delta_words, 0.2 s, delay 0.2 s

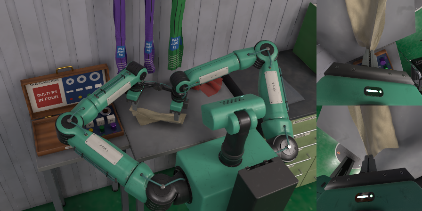R 118 1170 1114, 0 100 0, 29 0 96, 2. L -70 1168 1173, -3 100 1, -30 0 -95, 3. Base. Camera 1282, 2 70 71, 100 -3 0

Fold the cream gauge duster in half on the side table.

R right 19 up 65 near 11 tipaway 0 close 2 L right 15 up 66 near 11 tipaway 1 ccw 1 tipleft 3 open 3 B500500500
